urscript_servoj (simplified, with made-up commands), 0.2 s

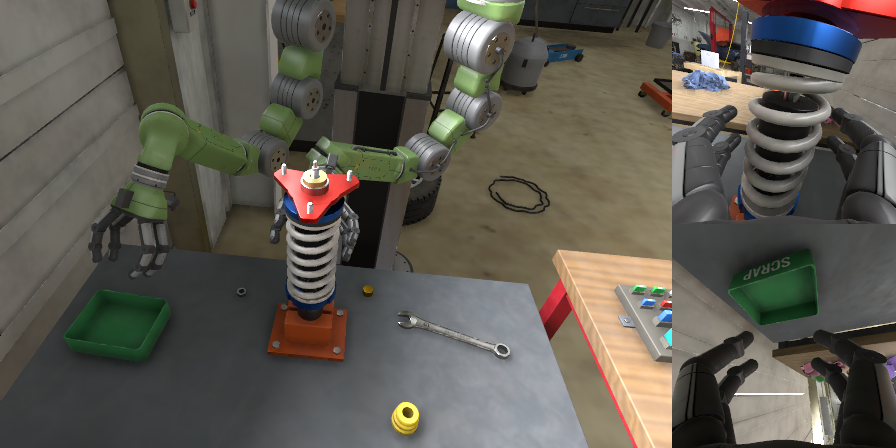R joints 23 9 30 91 149 110 48, 620 -409 162, 62 -17 -77, 26 96 -1, 66, tips 19 -41 147, 18 41 146, -18 41 147, -18 -40 146. L joints -49 -17 53 75 87 66 -33, 579 -68 259, 100 8 0, 8 -98 18, 106, tips 18 61 147, 18 -61 147, -18 -61 146, -18 61 146. Torso joints 614. Base. Camera 1073 21 726, -75 -8 -65, -16 98 6
right: servoj([0.4095, 0.1629, 0.5280, 1.5829, 2.6029, 1.9265, 0.8340])
right: rq_move(121)
right: set_thumb([0.019, -0.041, 0.147])
right: set_index([0.018, 0.041, 0.146])
right: set_middle([-0.018, 0.041, 0.147])
right: set_ring([-0.018, -0.040, 0.146])
left: servoj([-0.8560, -0.2968, 0.9267, 1.3074, 1.5138, 1.1526, -0.5784])
left: rq_move(41)
left: set_thumb([0.018, 0.061, 0.147])
left: set_index([0.018, -0.061, 0.147])
left: set_middle([-0.018, -0.061, 0.146])
left: set_ring([-0.018, 0.061, 0.146])
set_torso([0.614])
set_base([0.000, 0.000, 0.0000])

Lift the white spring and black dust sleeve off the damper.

right: set_thumb([0.019, -0.042, 0.147])
right: set_middle([-0.018, 0.040, 0.147])
right: set_ring([-0.018, -0.041, 0.146])
left: servoj([-0.8462, -0.2868, 0.9251, 1.2987, 1.5246, 1.1401, -0.5771])
left: rq_move(40)
left: set_middle([-0.018, -0.061, 0.147])
left: set_ring([-0.018, 0.061, 0.147])
set_base([0.000, 0.000, 0.0001])
